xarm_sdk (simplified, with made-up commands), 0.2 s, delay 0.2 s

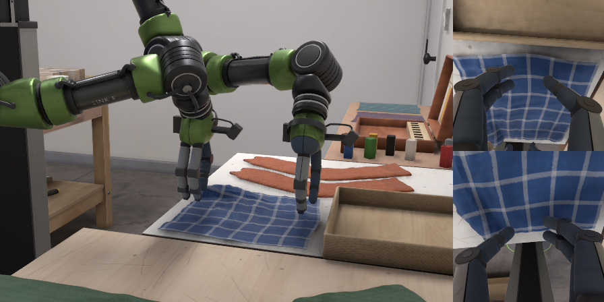R 395 -4 864, 0 0 -100, 7 -100 0, 40, tips 0 -29 145, 12 28 147, -12 28 147. L 596 10 864, 0 0 -100, 7 -100 0, 39, tips 0 29 146, 12 -27 147, -12 -27 147. Base. Camera 790 -872 1160, -35 91 -23, 93 36 1
right.set_servo_cartesian([395.5, -4.3, 863.9, 179.9, 0.2, 4.2])
right.set_gripper_position(267)
right.move_thumb(0.0, -28.7, 145.4)
right.move_index(11.5, 27.9, 146.8)
right.move_middle(-11.5, 27.9, 146.8)
left.set_servo_cartesian([595.5, 10.3, 863.6, -179.8, 0.2, 4.2])
left.set_gripper_position(266)
left.move_thumb(0.0, 29.1, 145.6)
left.move_index(11.5, -27.4, 146.8)
left.move_middle(-11.5, -27.4, 146.8)
base.move(0.0, 0.0, 0.0)

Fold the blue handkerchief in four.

right.set_servo_cartesian([395.9, -3.8, 835.4, 180.0, 0.0, 4.2])
right.set_gripper_position(269)
right.move_thumb(0.0, -28.8, 145.4)
right.move_index(11.5, 28.3, 146.9)
right.move_middle(-11.5, 28.3, 146.9)
left.set_servo_cartesian([595.6, 9.9, 834.0, -179.8, 0.0, 4.2])
left.set_gripper_position(265)
left.move_thumb(0.0, 28.6, 145.6)
left.move_index(11.5, -27.6, 146.5)
left.move_middle(-11.5, -27.6, 146.5)
